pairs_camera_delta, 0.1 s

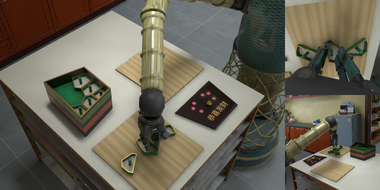R 29 177 1142, 0 66 75, -91 31 -27, 28. Base. Camera 1049, 0 -67 -74

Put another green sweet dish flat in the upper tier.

position x=+0 y=+2 z=+3 | base forward=+0 left=+0 turn_left=+0.0
